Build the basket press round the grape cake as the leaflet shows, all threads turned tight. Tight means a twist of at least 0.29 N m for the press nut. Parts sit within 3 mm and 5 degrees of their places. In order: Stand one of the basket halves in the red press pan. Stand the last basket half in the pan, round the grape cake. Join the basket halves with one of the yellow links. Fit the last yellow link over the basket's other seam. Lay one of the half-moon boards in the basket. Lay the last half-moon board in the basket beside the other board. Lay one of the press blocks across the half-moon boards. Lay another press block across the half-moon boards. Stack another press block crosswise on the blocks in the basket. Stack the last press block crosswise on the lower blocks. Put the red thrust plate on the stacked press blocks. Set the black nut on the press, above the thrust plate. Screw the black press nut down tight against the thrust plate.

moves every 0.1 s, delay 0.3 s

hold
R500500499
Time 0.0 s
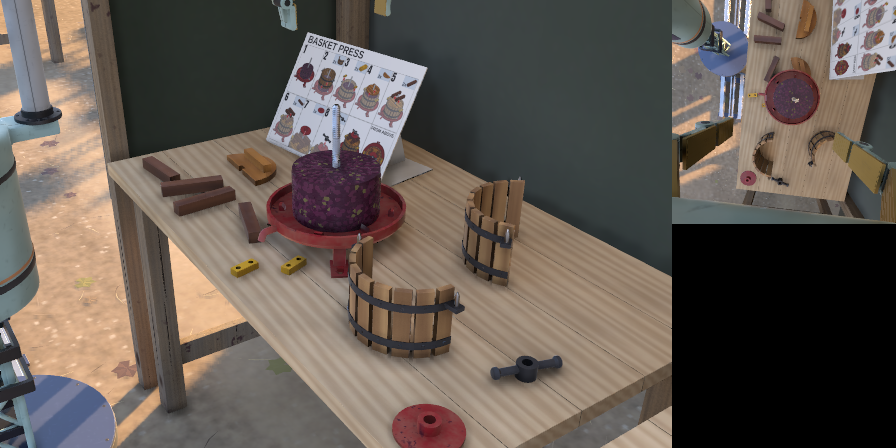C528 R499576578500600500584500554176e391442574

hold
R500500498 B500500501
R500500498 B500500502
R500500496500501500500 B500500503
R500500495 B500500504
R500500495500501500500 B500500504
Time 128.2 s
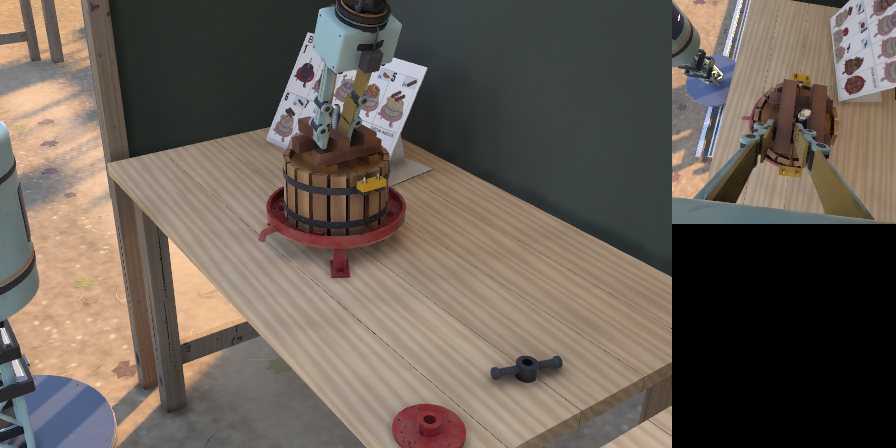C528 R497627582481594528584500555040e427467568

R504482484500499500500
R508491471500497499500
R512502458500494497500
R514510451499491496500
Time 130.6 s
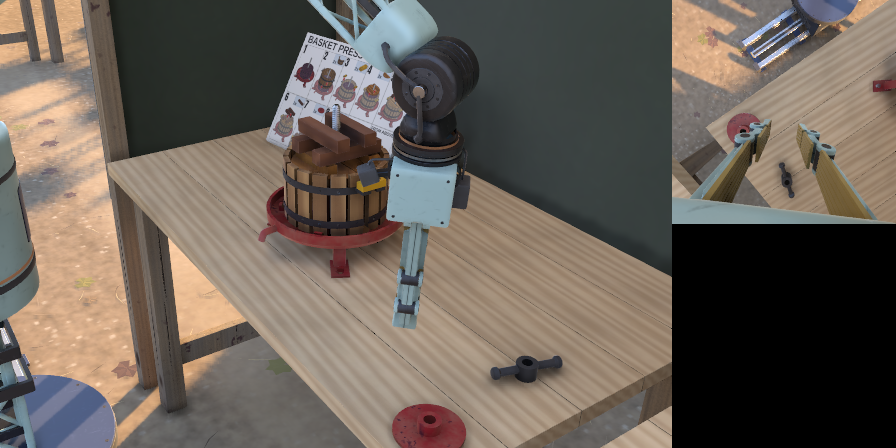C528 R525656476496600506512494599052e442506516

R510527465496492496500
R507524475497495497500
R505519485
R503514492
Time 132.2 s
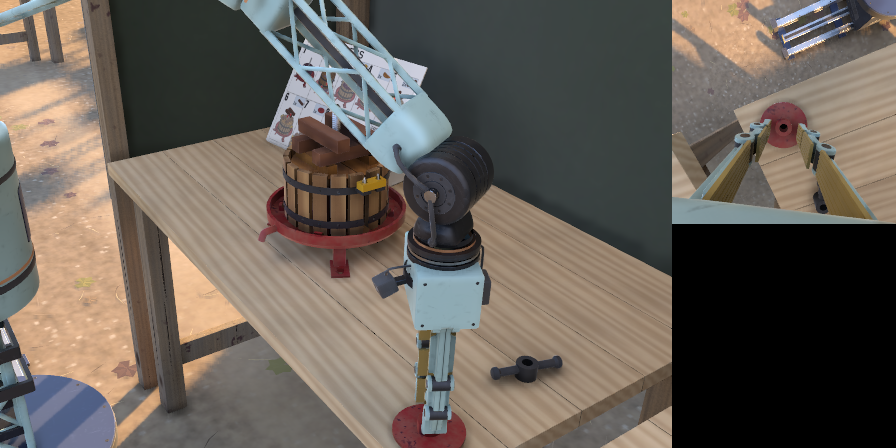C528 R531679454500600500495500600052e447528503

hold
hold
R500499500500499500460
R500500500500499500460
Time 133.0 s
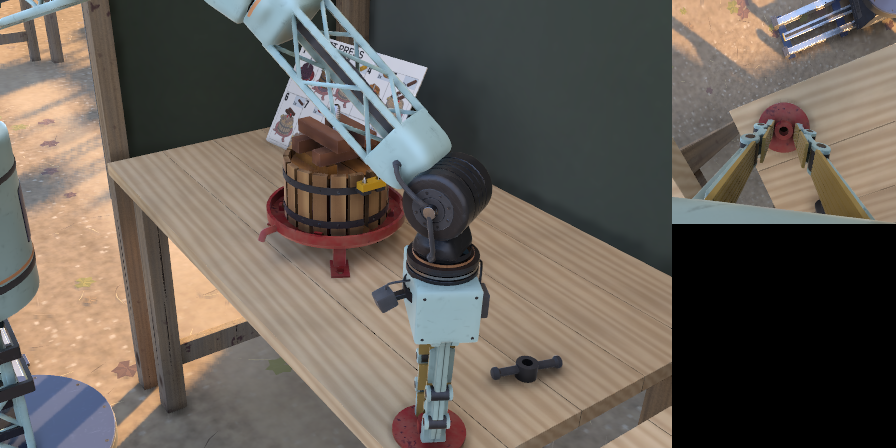C528 R531683454500600500494500600033e448530503

R500498500
R500490501
R499480503
R497467511
R495459520
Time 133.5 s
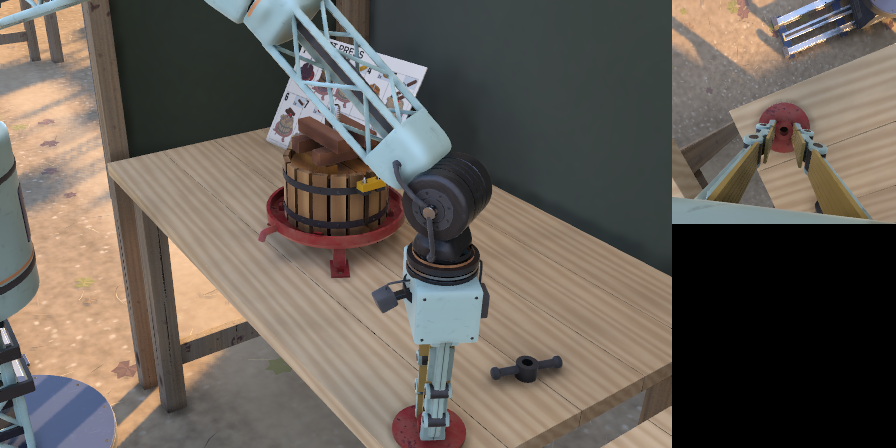C528 R531682454500600500494500600033e448530503

R492455531
R490457539
R489462545
R489464548
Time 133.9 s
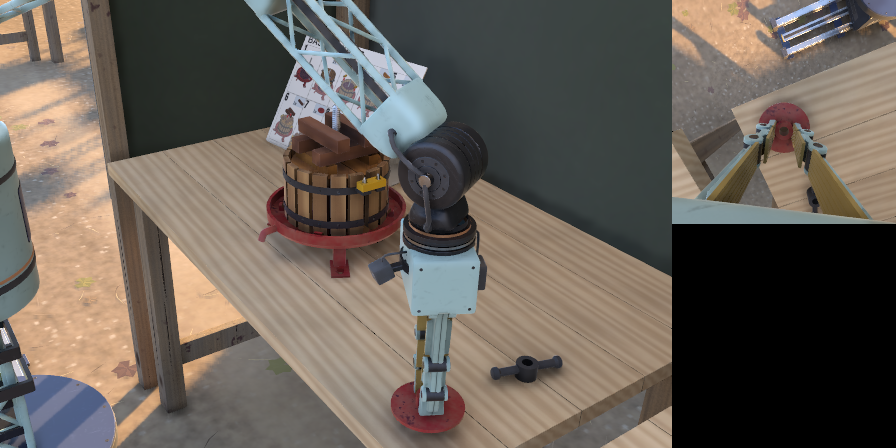C528 R530669459501600500494500600033e444514509

R488467549
R487469550
R487470551
R488470551
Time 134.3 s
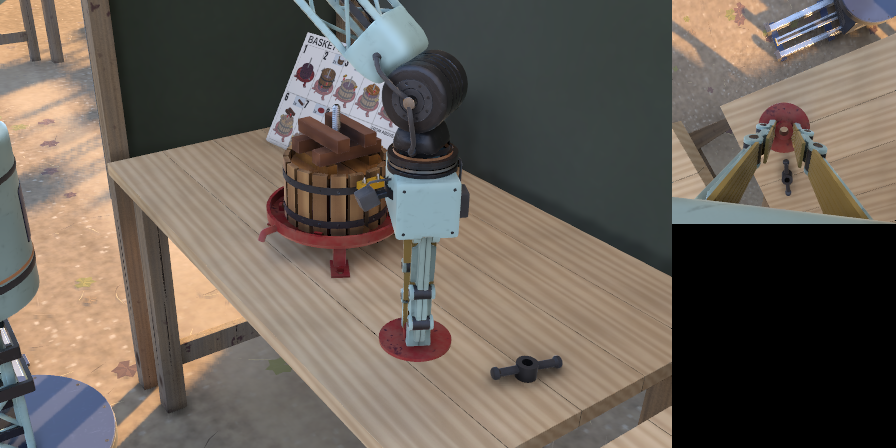C528 R526654478502600499494501600033e439496522

R488471552
R487472552
R487473553
R487474553
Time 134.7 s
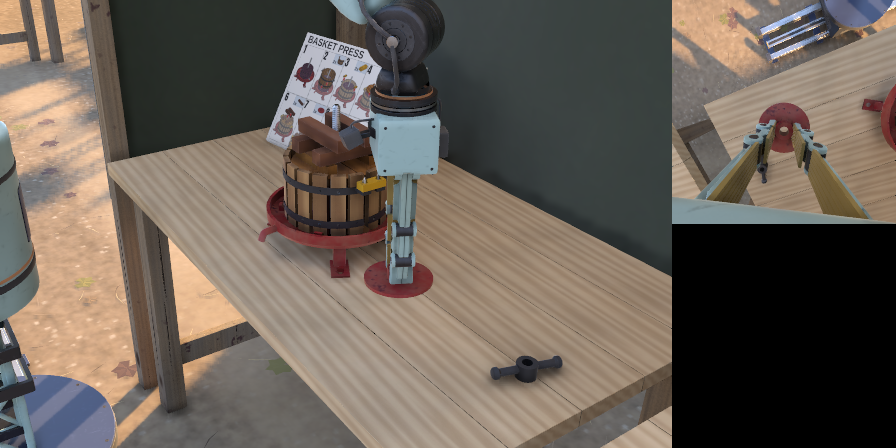C528 R521642499502600499494501600033e433482536

R487474553
R487474553
R488475553
R488475553
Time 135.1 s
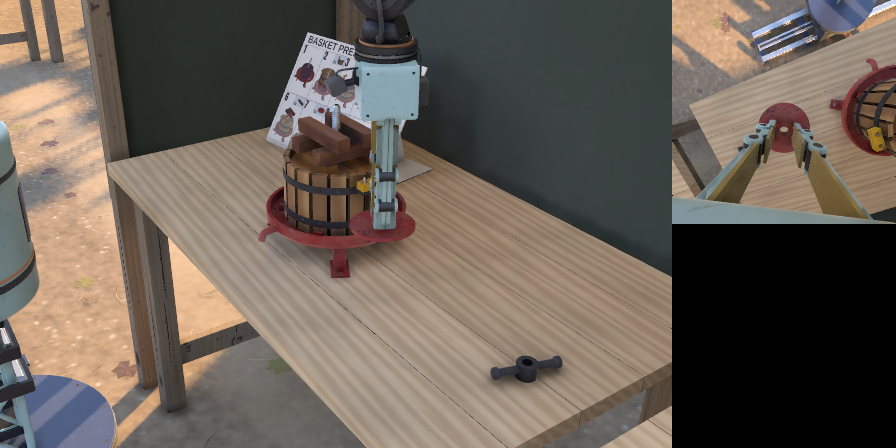C528 R515631521501600499494501600033e426470549

R487476554
R486476554
R487477554501500501500
R487477554
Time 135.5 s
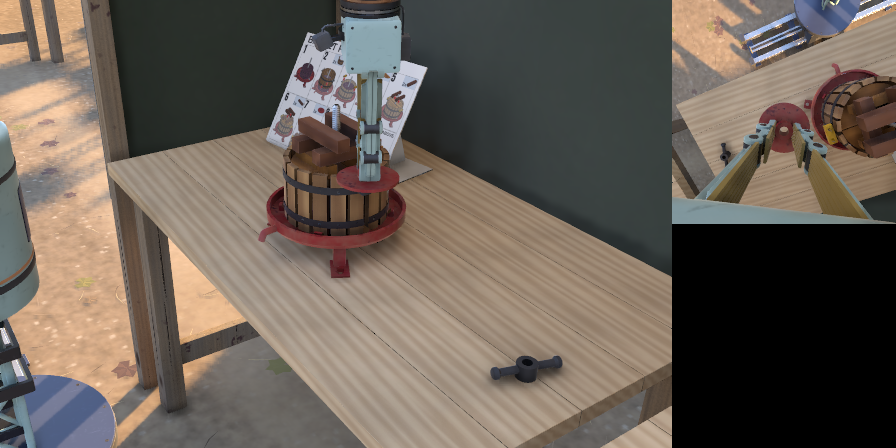C528 R510621543501600499494501600033e419460563

R487478555
R487480555
R488482554
R488486551
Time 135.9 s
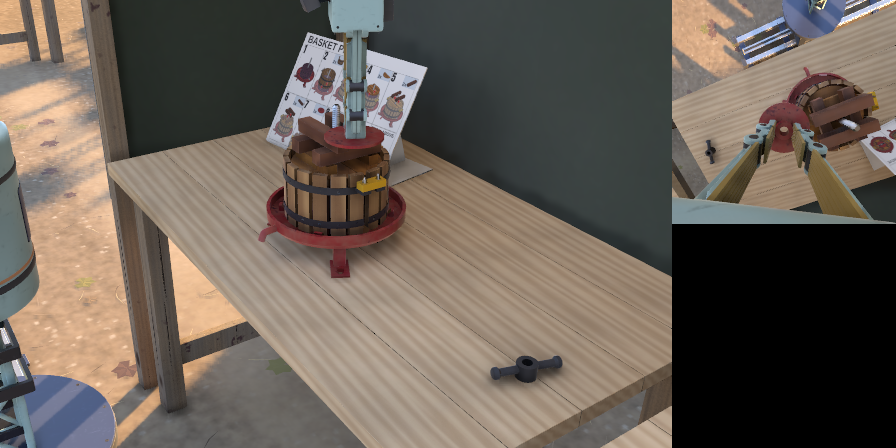C528 R505612565501600499494501600033e411453575

R490492542
R493499532
R496504519
R498506509
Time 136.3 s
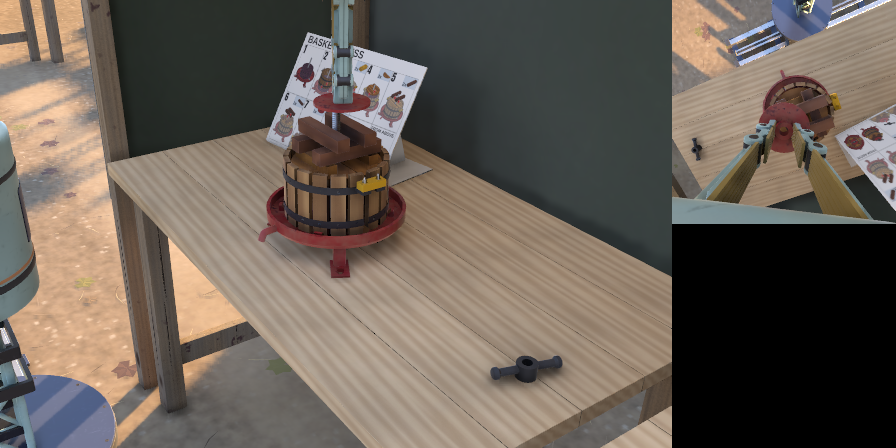C528 R500605587501600499494502600033e405449585

R500504503
hold
hold
hold
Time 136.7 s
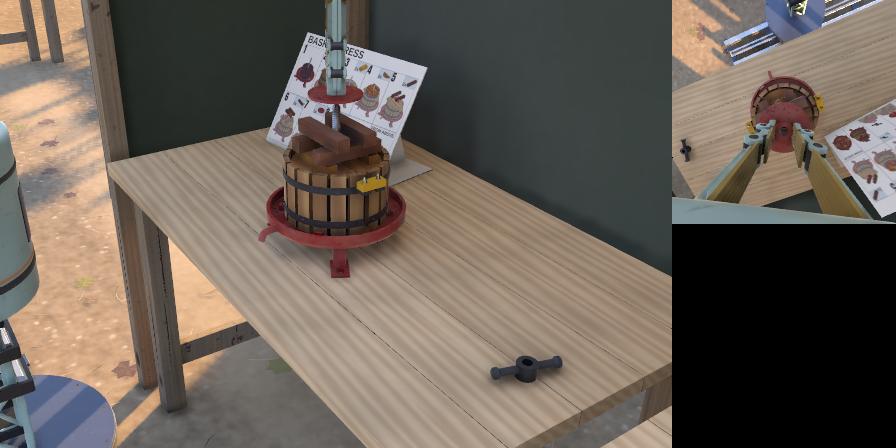C528 R498607594500600500494500600033e405450587

R501505499
R501510499
R501513500
R500511500
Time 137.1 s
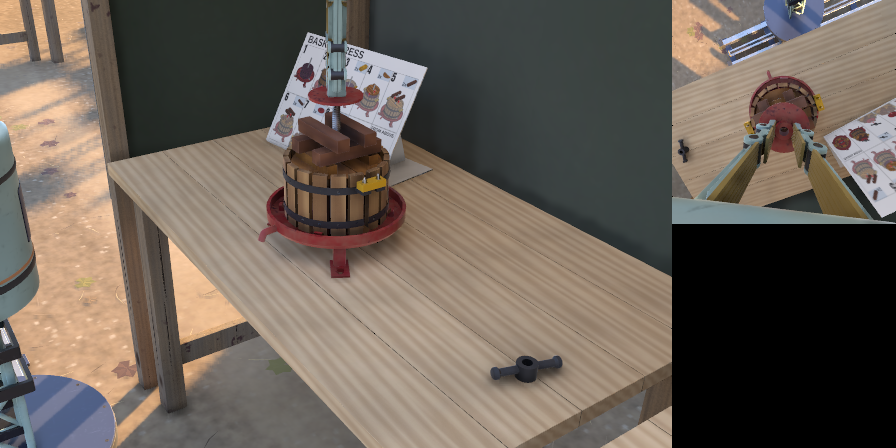C528 R498608594500600500494500600033e406450587

R500512500
R500514500
R500516500
R500516500
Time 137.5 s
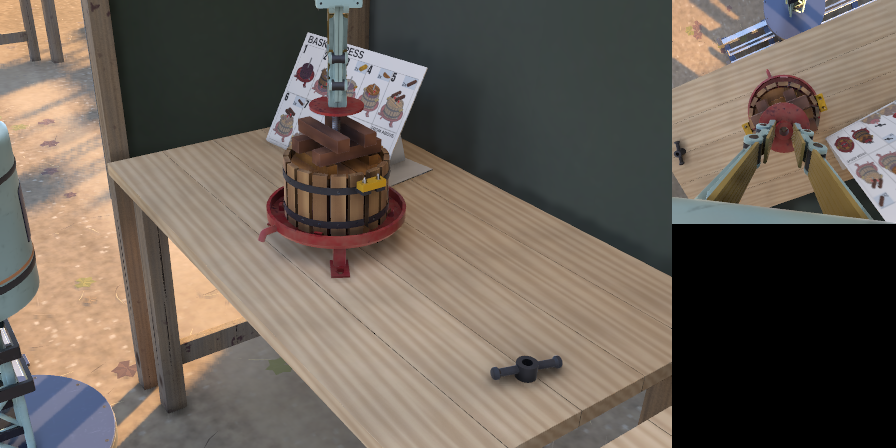C528 R499613594500600500494500600033e409452587

R500513500
R500508500
hold
R500500500
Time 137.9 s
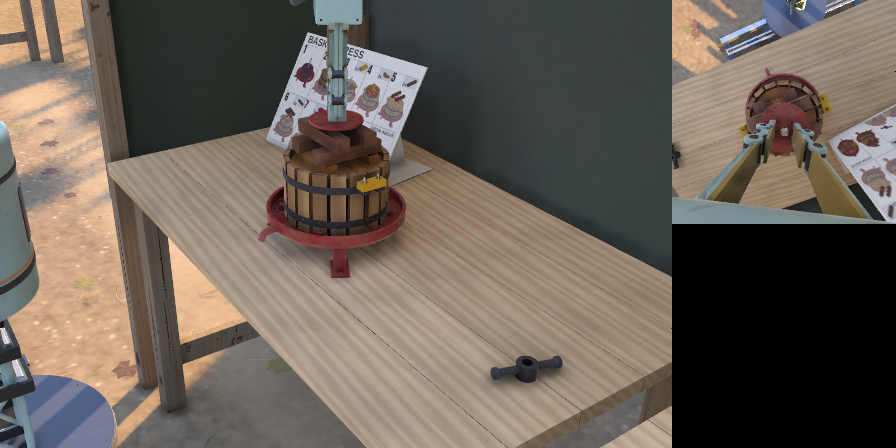C528 R499620594500600500494500600033e413455588

hold
hold
R500501500500500500512
hold
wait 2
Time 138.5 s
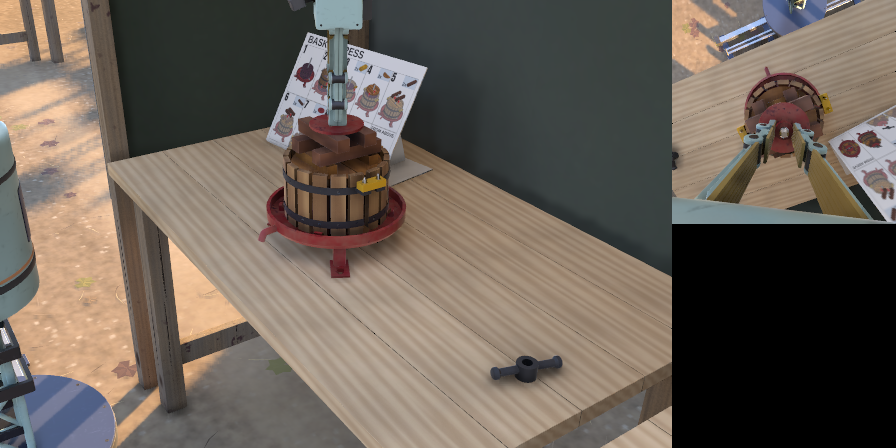C528 R499621594500600500494500600033e413455588

hold
hold
R500495500
R499487500
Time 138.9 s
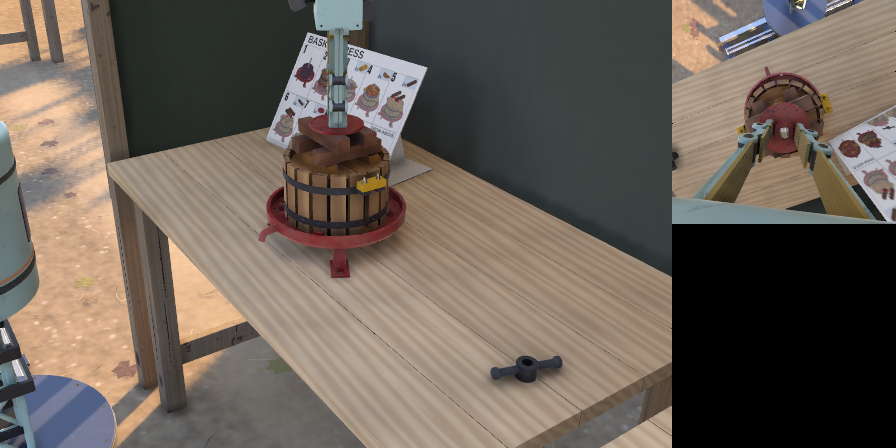C528 R499621594500600500494500600045e414455588

R501478497500500500507
R505472493
R512475484
R519485473500499500500
R526497463500498500500
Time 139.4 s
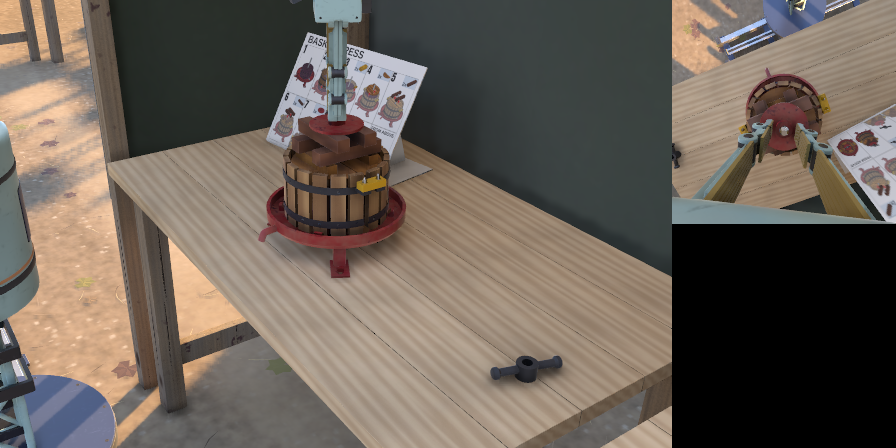C528 R499615593500600500494500600045e409452587

R530506456500498500500
R532512453500498500500
R533515453499498500500
R532517453499497499500
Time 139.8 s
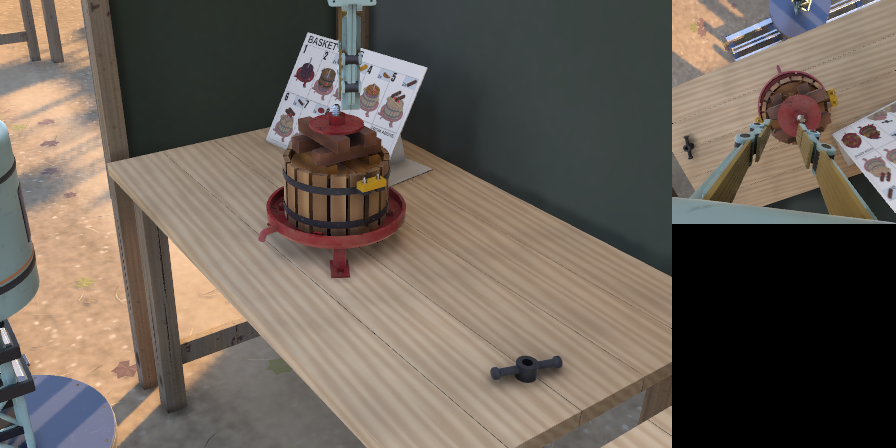C528 R507610581500600501492499600052e414455579

R532519454499497499500
R531521454499497498500
R532522455498498498500
R531522455498498498500
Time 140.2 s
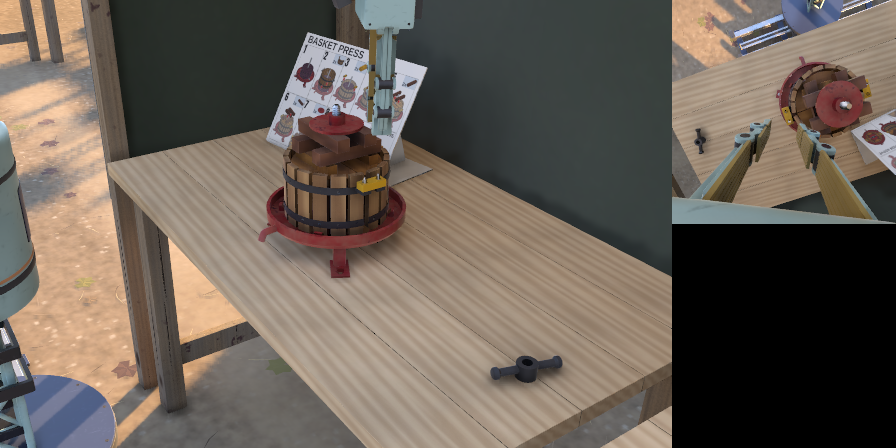C528 R520616562499600501489498599052e426466569

R531522455498498498500
R531524456499497498500
R530525456499497498500
R531525456499497498500
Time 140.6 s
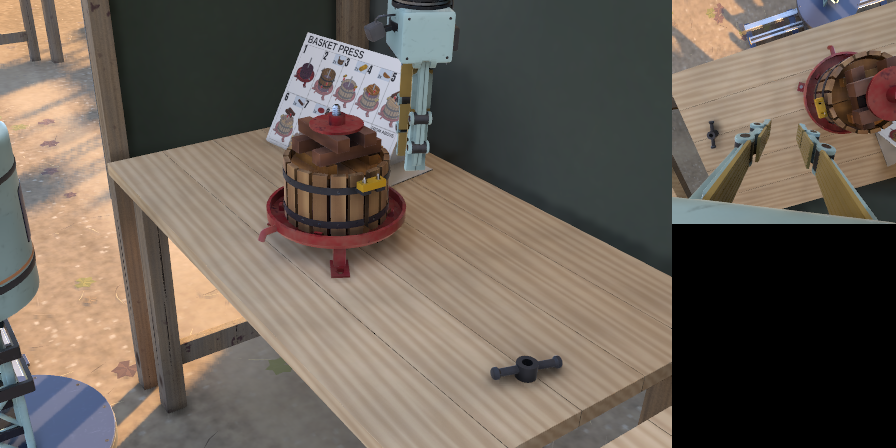C528 R533624543499600501485499599052e437479558

R530526456498498498500
R530526456498498498500
R530528457498498498500
R530529458499497498500
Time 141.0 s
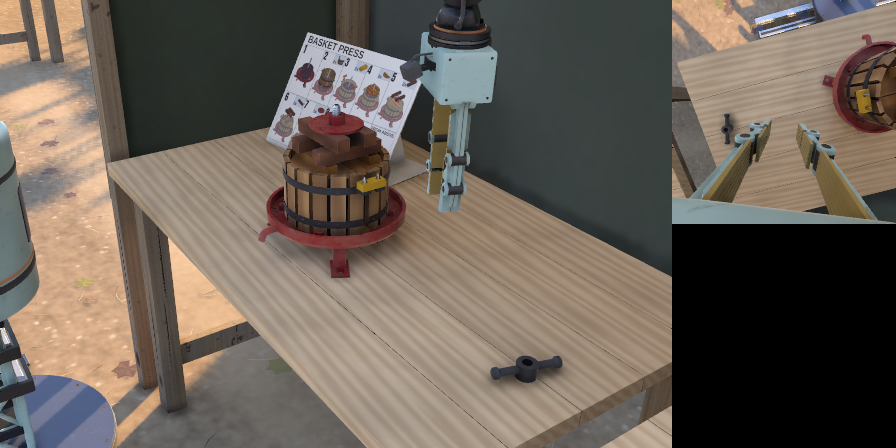C528 R545634525498600502481498598052e447495547

R530531458499497498500
R529532459
R528534460498498497500
R526537464498497497500
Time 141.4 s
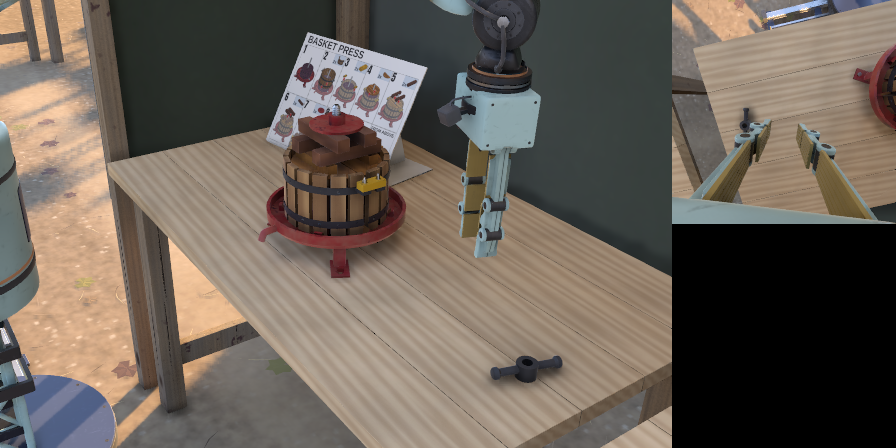C528 R557645507498600501478498597052e456516536

R524539467
R519538474499499498500
R513532484499499498500
R508524492
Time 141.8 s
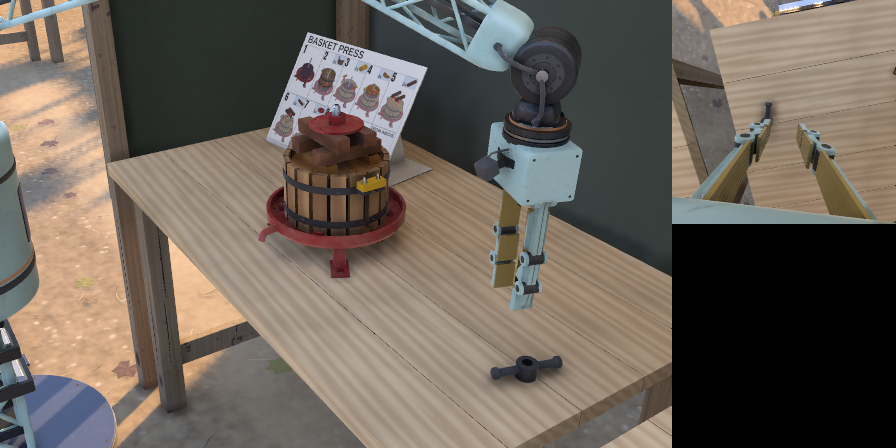C528 R567659491498600501474499597052e463542527

R505515496
R503509498
hold
hold
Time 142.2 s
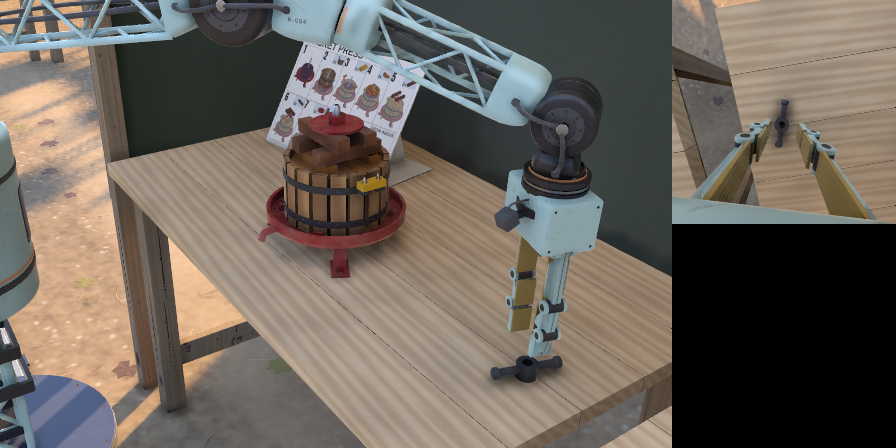C528 R572670484499600501473499596052e466557524

hold
R500506500
R499513499
R499521499
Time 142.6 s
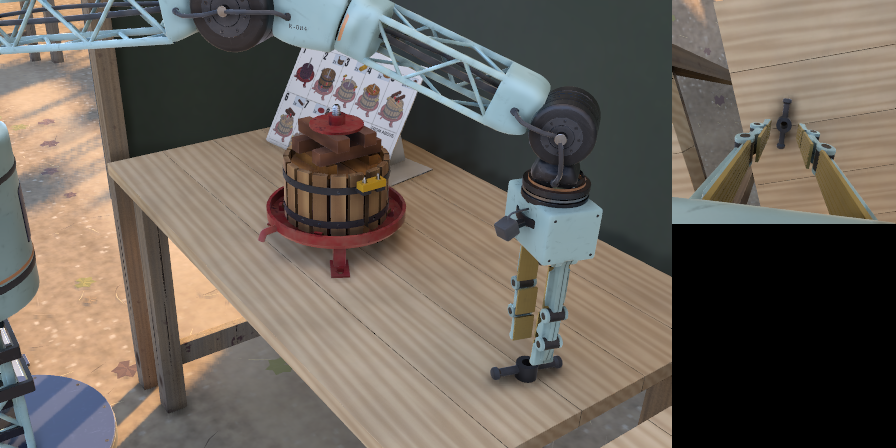C528 R572672484500600500473500596052e466556524

R500524500
R500522500
R500515500
R500506500
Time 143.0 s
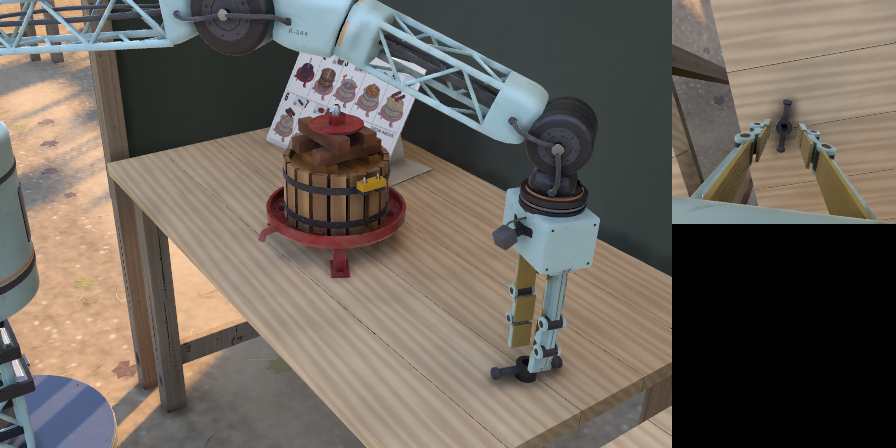C528 R572678484500600500473500596052e466560524

hold
hold
hold
hold
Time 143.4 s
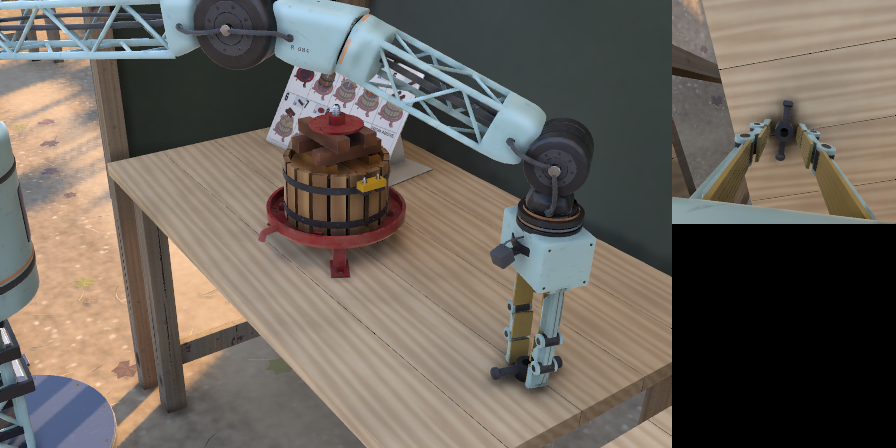C528 R572683484500600500473500596052e467563524

R500500500500500500460
R500500500500500500460
R500500500500500500460
R500500500500500500460
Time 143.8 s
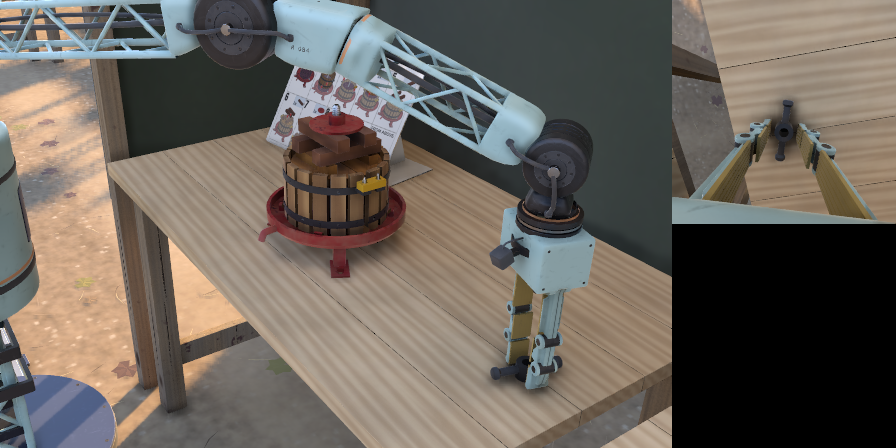C528 R572683484500600500473500596052e467563524

R500500500500500500490
R500500500500500500490
R500498500500500500490
R500490501
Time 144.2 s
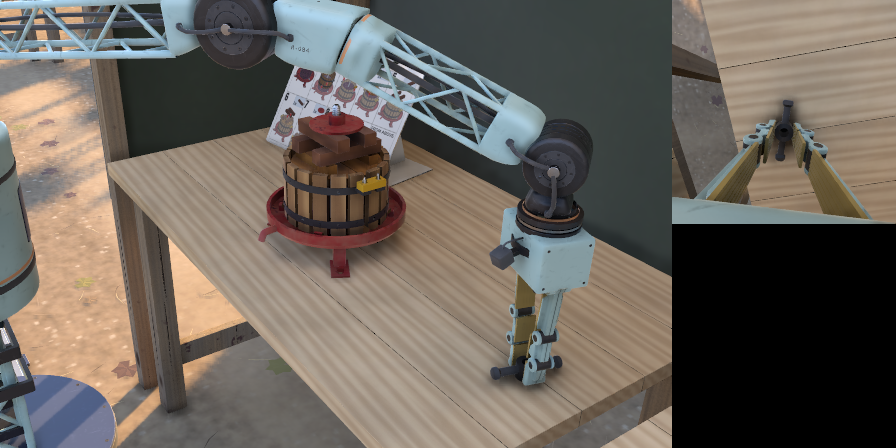C528 R572683484500600500473500596033e467563524

R498480503
R492469512500502500500
R485464522500504500500
R479461531500506501500
R475462535500508501500
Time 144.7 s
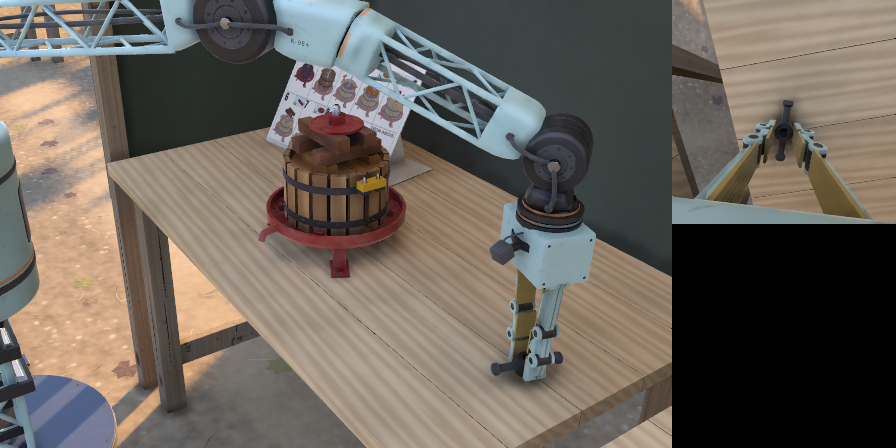C528 R571678485501600500473500596033e466554525

R473465539501510502500
R472465540501511502500
R472466541501511503500
R471467542501511503500
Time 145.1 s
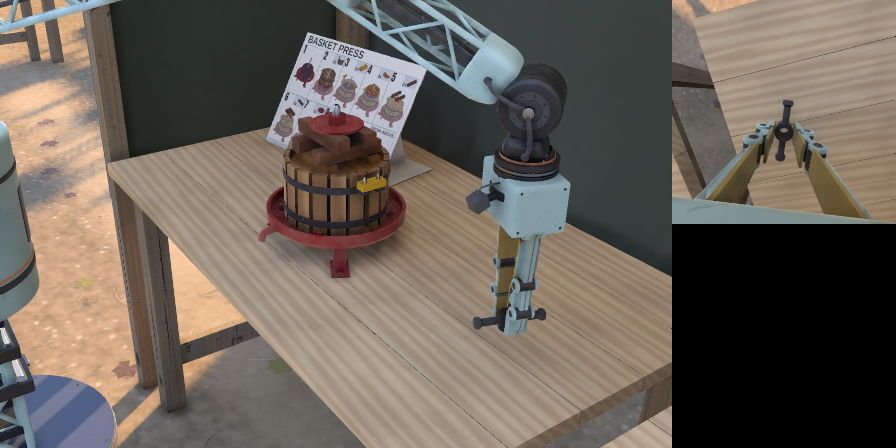C528 R563664498502600499483502599033e459524534

R471468542501511503500
R471468542501510502500
R471469542502510502500
R471470543502511502500
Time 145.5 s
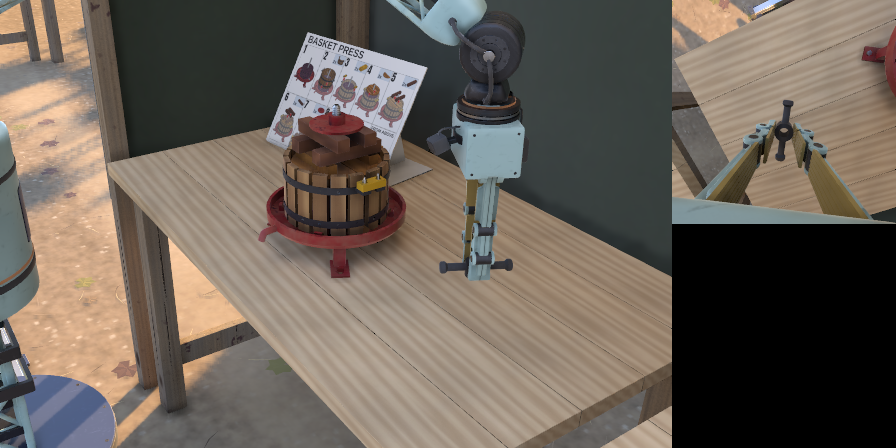C528 R551651515502600499499501600033e451502545

R472470543501511502500
R471470543501511503500
R471470543501511503500
R471471543502511502500
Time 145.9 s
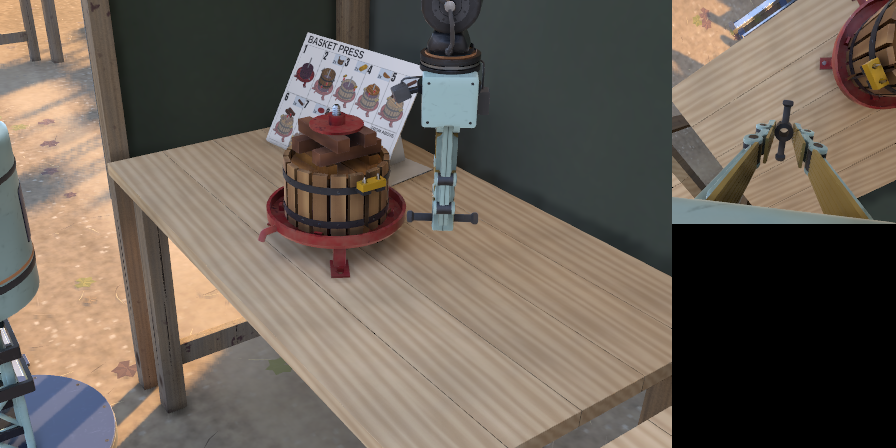C528 R539638533502600499515501599033e441484555

R471472544501511502500
R471472544501511502500
R471472544501511502500
R471472543501511502500
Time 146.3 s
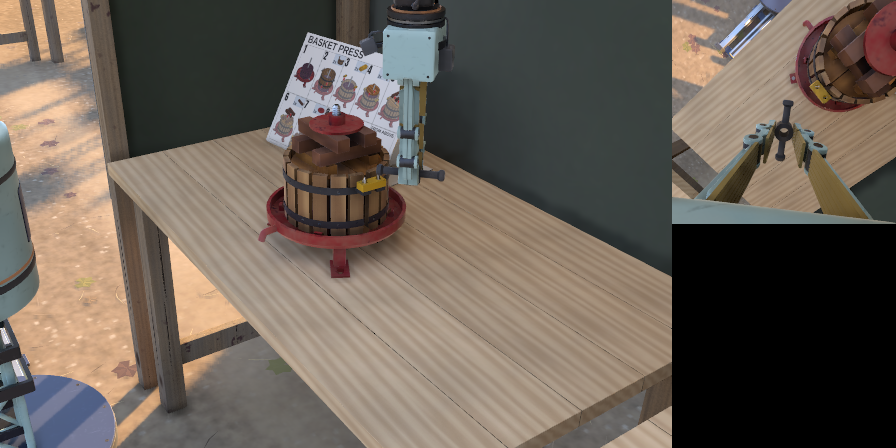C528 R527626551502600499530500595033e430470566

R470473544502511502500
R470475545502510502500
R470478544501510502500
R472481543501509502500
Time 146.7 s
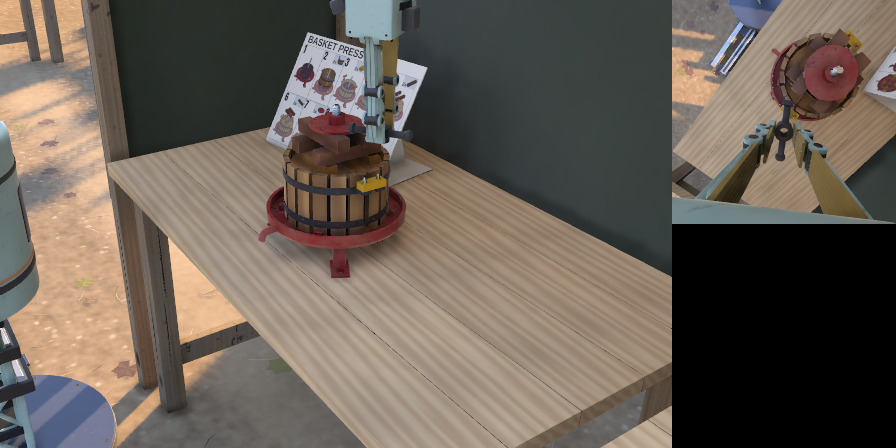C528 R515615569502600499545500589033e417458576

R477487537501506502500
R482494529501503502500
R489502518
R495506510
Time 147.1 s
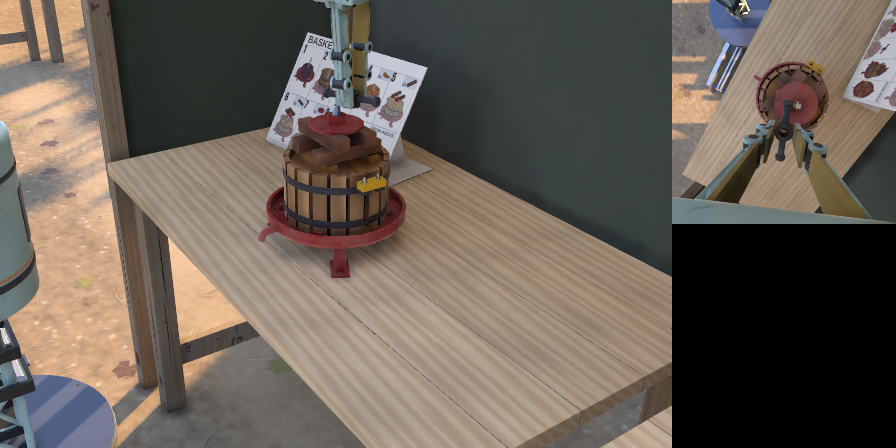C528 R502607587502600499557500582033e406450585

R499505503
hold
hold
hold
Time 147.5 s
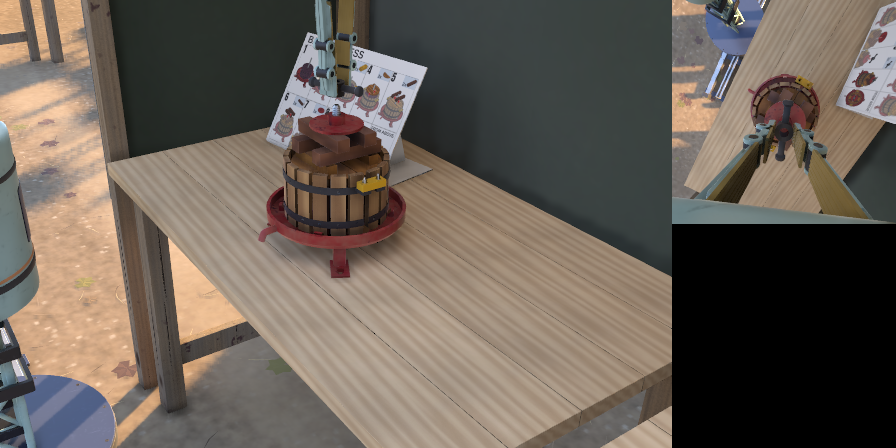C528 R498607594500600499558501581033e406450588

R502505500
R503511501
R503514501
R501510500
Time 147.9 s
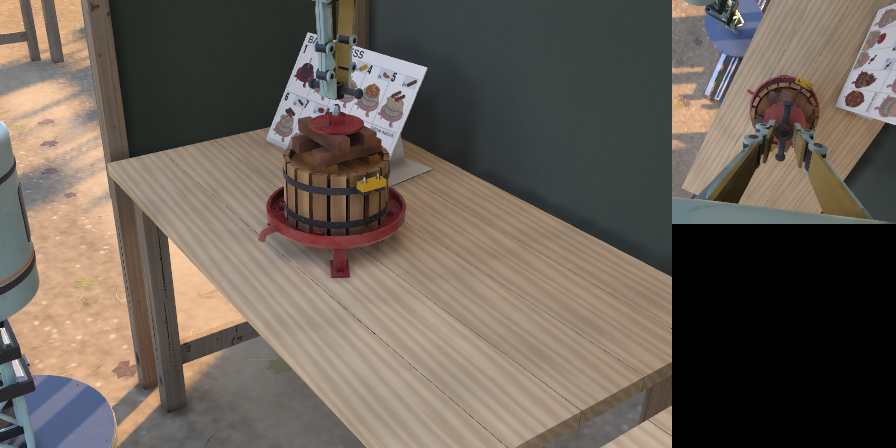C528 R498608594500600500558500581033e406450587

hold
R500502500500503500500
R500502501500514500500
R500502501500527500500
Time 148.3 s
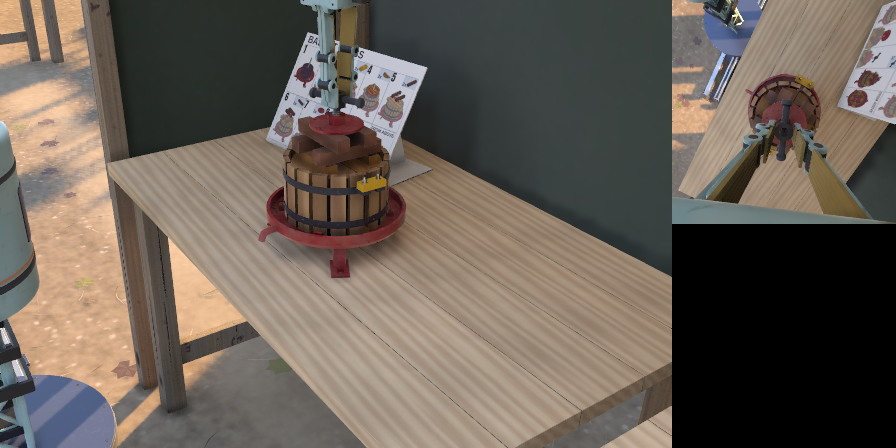C528 R499612594500600500558500581033e409452587

R501502501500537500500
R501502501500541500500
R501502501500543500500
R501501501500543500500
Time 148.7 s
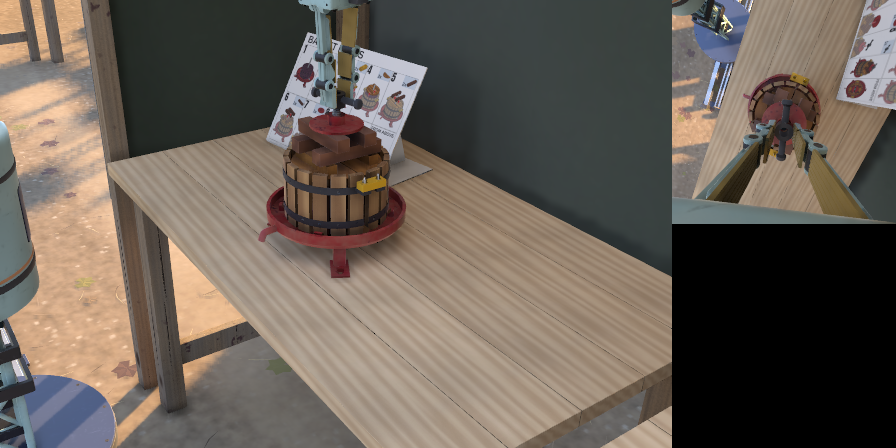C528 R499612593500600500577500564033e409452587

R501501501500543499500
R501501501500543499500
R501501501500543500500
R501501501500543499500
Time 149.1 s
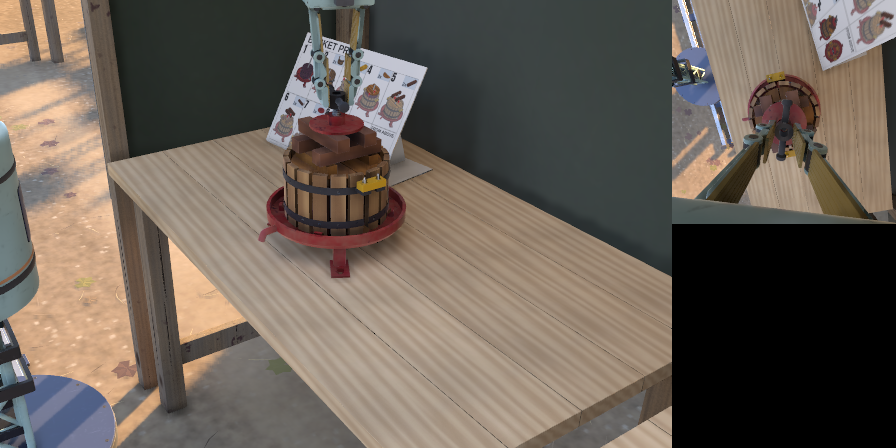C528 R499612593500600500600500508033e409452587

R502501501500543499500
R502501501501544499500
R502501501501537499500
R502501501500521499500
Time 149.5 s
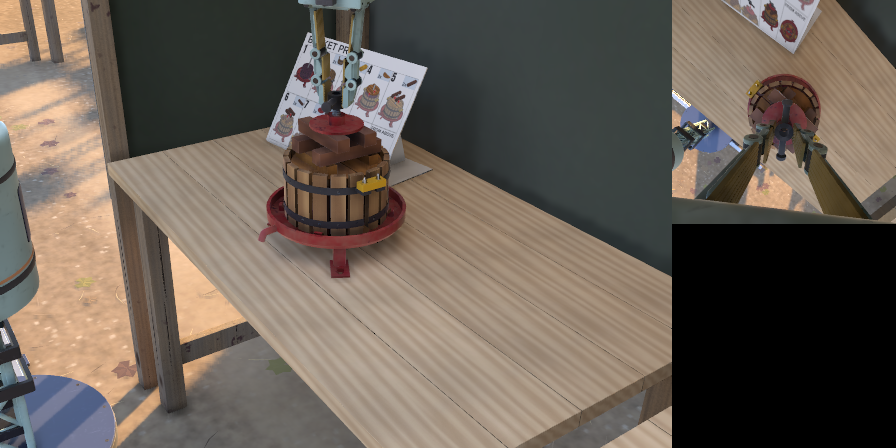C528 R498613594500600499586500449033e409452588

hold
hold
R502501501500500499540
R502501501500500499540
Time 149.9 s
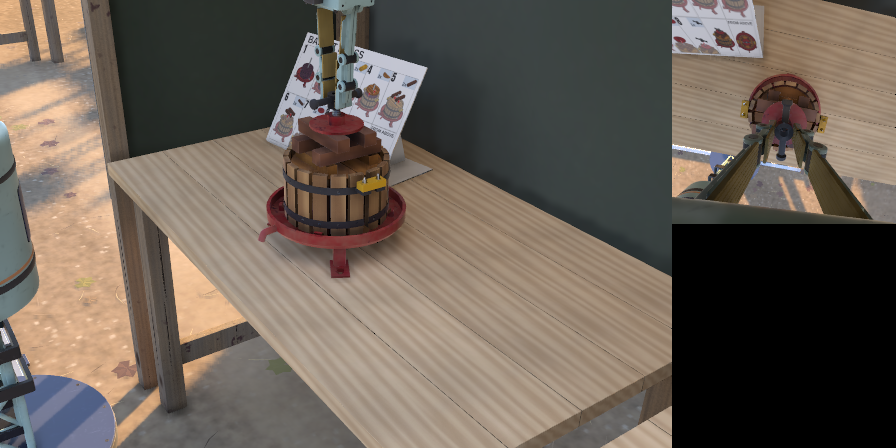C528 R498613594499600500558500418033e409452588

R502501501500500499540
R500500500500500499540
R500500499500500499540
R500500499500500500540
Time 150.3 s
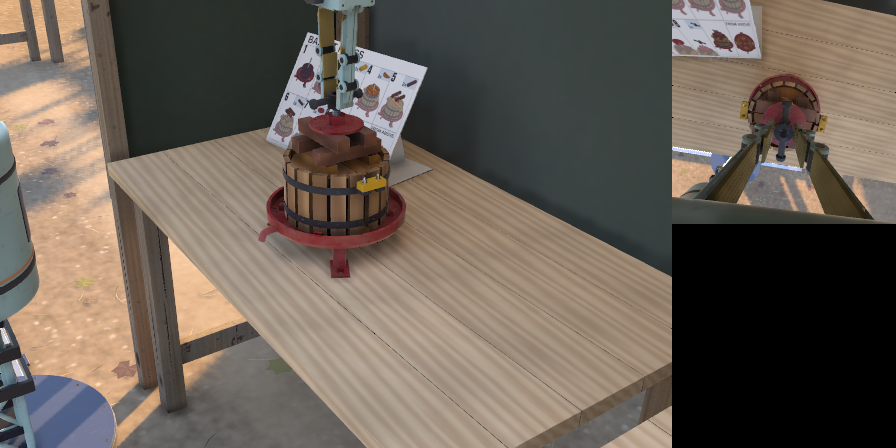C528 R499613594500600499558500418051e409452588

R500500500
hold
R499500500
R492501500
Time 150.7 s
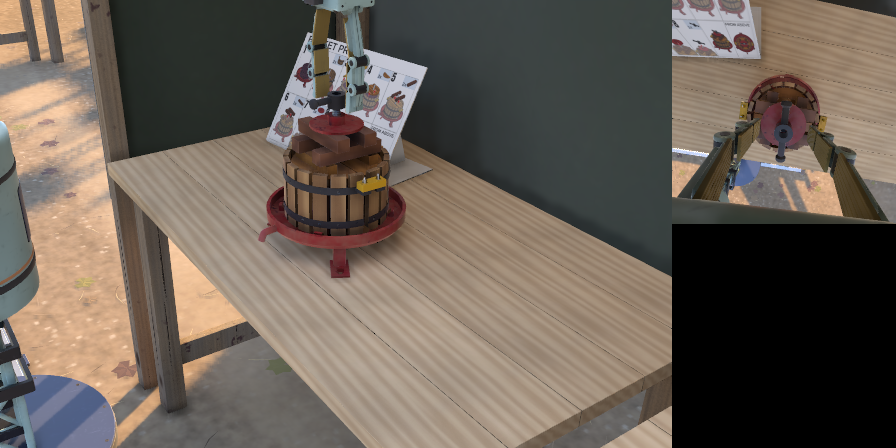C528 R499613594500600499558499418108e409452588

R483501500
R472501503
R463502507
R462502517
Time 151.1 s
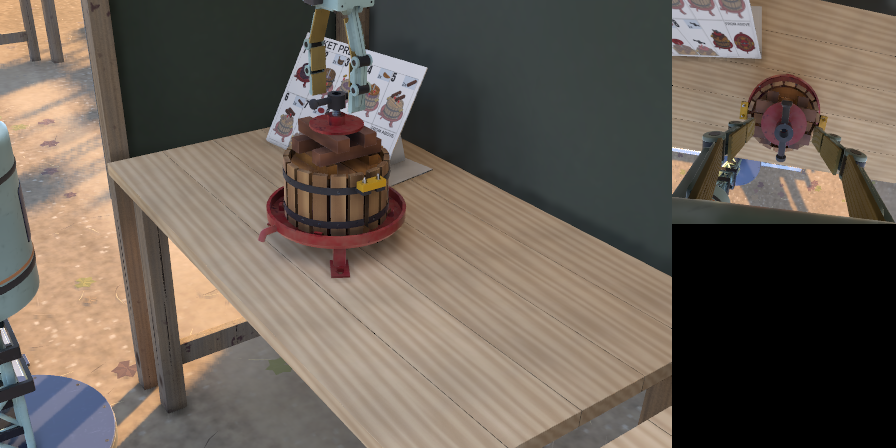C528 R497613594500600499558500418112e407451588

R466501526
R479500535
R492500540
R510501539501500502500
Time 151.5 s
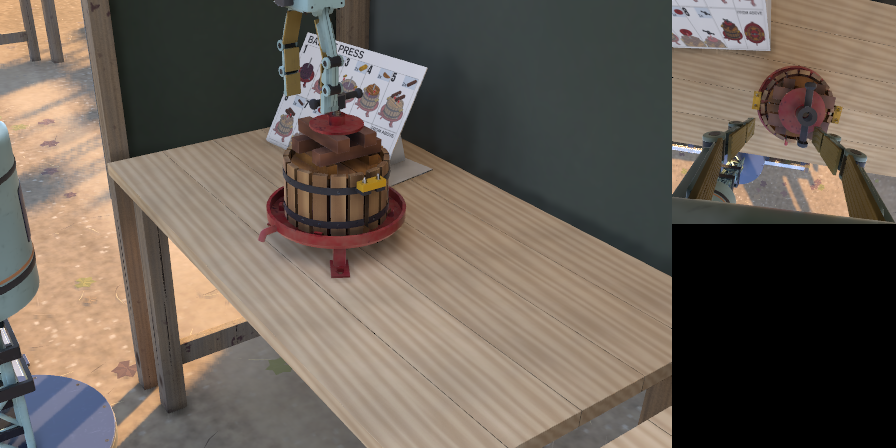C528 R483614599501600499558499418112e398445591

R524502533
R535501520
R540501506
R539501489
